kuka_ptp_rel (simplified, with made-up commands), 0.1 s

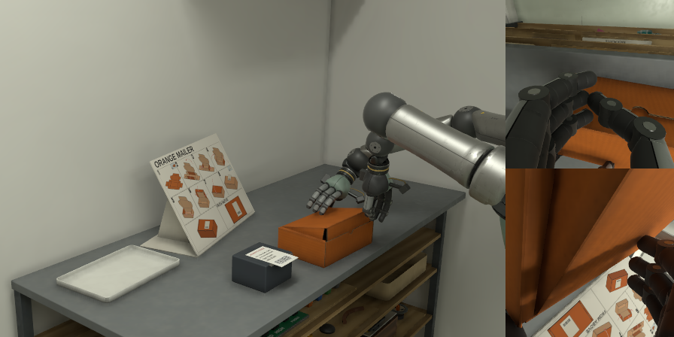R joints 91 48 -113 69 -26 42 34, 703 -239 71, 26 73 -63, -26 68 69, 80, tips 0 -50 145, 23 54 146, 0 48 147, -23 48 147. L joints 109 -13 -107 75 -60 19 82, 511 -207 117, 8 -22 -97, 20 96 -20, 0, tips 0 7 143, 23 -3 145, 0 -7 148, -23 -2 146. Torso joints 658. Base. Camera -32 1449 721, 48 -84 -27, -86 -50 2

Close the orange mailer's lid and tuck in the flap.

R: PTP_REL {A1 -0.48, A2 -0.14, A3 0.08, A4 -0.18, A5 0.27, A6 -0.13, A7 -0.12}
R: GRIP(80.9)
L: PTP_REL {A1 -0.23, A2 -1.14, A3 -0.94, A4 -4.38, A5 -0.09, A6 2.91, A7 -2.48}
